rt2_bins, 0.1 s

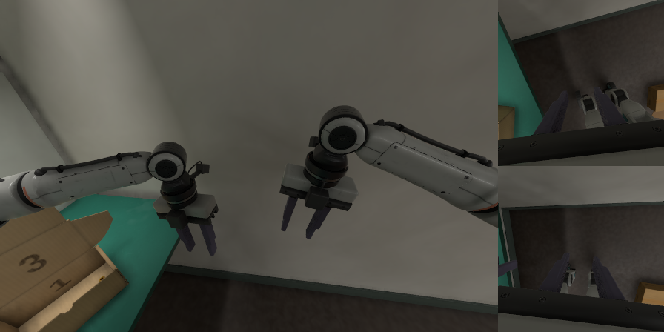R 435 -71 244, 6 10 -99, -14 -98 -11, 49. L 398 170 174, -4 -10 -99, -10 -99 11, 54. Base. Camera 158 11 590, 84 11 -53, 13 -99 0

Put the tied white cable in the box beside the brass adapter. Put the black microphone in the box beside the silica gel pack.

0 129 128 128 128 128 128 158 128 129 128 128 128 128 147 128 128 127
